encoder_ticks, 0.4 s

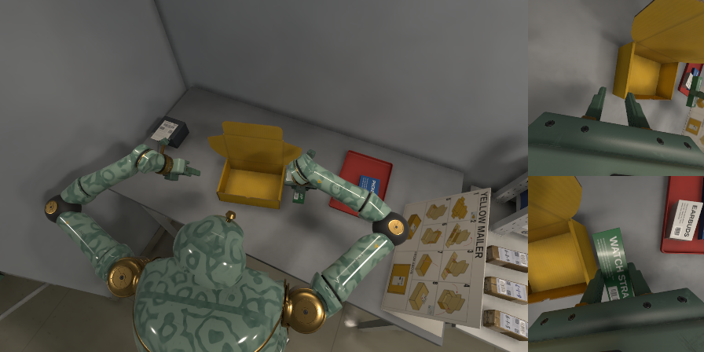R joints 125 47 -92 113 -123 108 32, 551 -198 133, 24 0 -97, -1 -100 0, 41. L joints 125 66 -88 122 -102 81 34, 529 207 167, 33 -42 -85, -8 -90 42, 35. Torso joints 145. Base. Camera 57 -181 1029, 50 12 -86, 17 -98 -4
3474,2578,1000,3336,644,3281,2416,41,3466,2803,1049,3431,892,2969,2432,35,145,0,0,2048

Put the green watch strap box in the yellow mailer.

3457,2374,1010,3188,635,3282,2471,39,3466,2803,1049,3431,892,2969,2432,35,145,0,0,2048
